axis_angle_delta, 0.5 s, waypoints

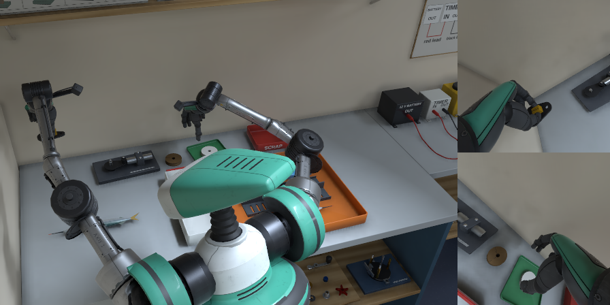R 659 -277 119, 1 1 -100, 99 -17 0, 73, tips 15 2 124, 24 91 125, 6 91 125, -10 41 63, -22 40 57. L 754 162 238, 0 -1 -100, -97 25 0, 2, tips 15 -34 124, 16 -58 126, 7 -45 63, -10 -43 56, -22 -42 51. Base. Camera -539 532 1113, 62 -50 -60, -61 -79 3

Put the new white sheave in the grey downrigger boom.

right position: -2.0 -5.6 -4.7; rotation: -0.03 1.00 0.08 0.3; gripper: 7.3; thumb: 0.0 0.0 0.0; index: 0.0 0.0 0.0; middle: 0.0 0.1 0.0; ring: 0.0 0.0 0.2; little: 0.1 -0.1 0.2
left position: 0.0 0.0 0.0; gripper: 0.0; thumb: 0.1 -1.1 -0.3; index: 0.2 1.2 -0.4; middle: 0.0 0.0 0.1; ring: 0.0 0.0 0.0; little: 0.0 0.0 0.0
base: 0.0 0.0 0.0
